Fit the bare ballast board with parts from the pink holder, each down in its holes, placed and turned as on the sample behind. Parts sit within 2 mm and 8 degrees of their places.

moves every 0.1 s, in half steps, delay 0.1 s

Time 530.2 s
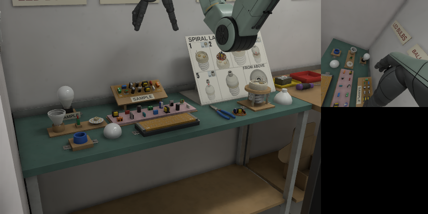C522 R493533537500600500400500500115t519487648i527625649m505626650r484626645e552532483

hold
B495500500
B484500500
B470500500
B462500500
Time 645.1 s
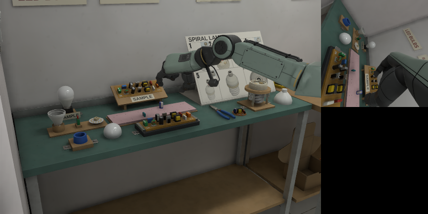C522 R507581511486579560404476510037t519518649i520595650m508553589r487549580e608549421

hold
hold
hold
hold
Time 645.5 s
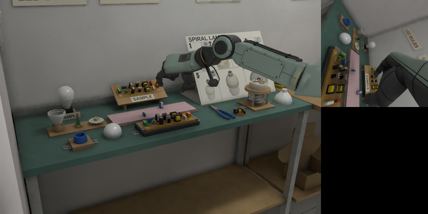C522 R507581511486579560404476510037t519518649i520595650m508553589r487549580e608549421

done
